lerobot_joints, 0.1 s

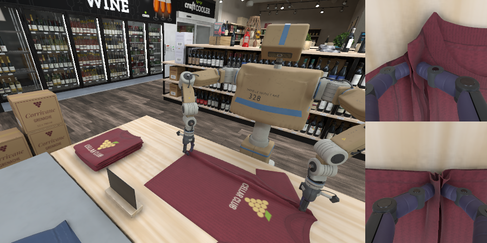R joints 89 35 -124 89 -55 -1 -36, 392 -313 814, 0 0 -100, -100 0 0, 4, tips 0 3 142, 0 24 144. L joints 89 33 -124 89 -55 -1 -34, 394 299 815, 0 0 -100, 100 -1 0, 4, tips 0 -4 142, 0 -25 144. Torso joints 547. Base. Camera 1120 186 1469, -72 -54 -44, -61 79 3
{"right_j1.pos": 88.7, "right_j2.pos": 35.3, "right_j3.pos": -123.7, "right_j4.pos": 88.7, "right_j5.pos": -55.2, "right_j6.pos": -0.9, "right_j7.pos": -36.2, "right_grip.pos": 3, "right_thumb_x.pos": 0.0, "right_thumb_y.pos": 3.4, "right_thumb_z.pos": 142.3, "right_index_x.pos": 0.0, "right_index_y.pos": 23.7, "right_index_z.pos": 144.1, "left_j1.pos": 89.0, "left_j2.pos": 33.2, "left_j3.pos": -124.1, "left_j4.pos": 89.0, "left_j5.pos": -54.7, "left_j6.pos": -0.9, "left_j7.pos": -34.4, "left_grip.pos": 3, "left_thumb_x.pos": 0.0, "left_thumb_y.pos": -4.0, "left_thumb_z.pos": 142.0, "left_index_x.pos": 0.0, "left_index_y.pos": -24.6, "left_index_z.pos": 144.3, "t1.pos": 546.6, "forward.pos": 0.0, "left.pos": 0.0, "turn_left.pos": 0.0}

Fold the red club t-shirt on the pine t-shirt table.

{"right_j1.pos": 88.3, "right_j2.pos": 35.3, "right_j3.pos": -123.8, "right_j4.pos": 88.5, "right_j5.pos": -54.8, "right_j6.pos": -1.2, "right_j7.pos": -36.3, "right_grip.pos": 52, "right_thumb_x.pos": 0.0, "right_thumb_y.pos": -44.6, "right_thumb_z.pos": 146.3, "right_index_x.pos": 0.0, "right_index_y.pos": 46.7, "right_index_z.pos": 146.1, "left_j1.pos": 88.7, "left_j2.pos": 33.2, "left_j3.pos": -124.2, "left_j4.pos": 88.9, "left_j5.pos": -54.3, "left_j6.pos": -1.2, "left_j7.pos": -34.5, "left_grip.pos": 52, "left_thumb_x.pos": 0.0, "left_thumb_y.pos": 45.0, "left_thumb_z.pos": 146.0, "left_index_x.pos": 0.0, "left_index_y.pos": -46.6, "left_index_z.pos": 146.3, "t1.pos": 546.3, "forward.pos": 0.0, "left.pos": 0.0, "turn_left.pos": 0.0}
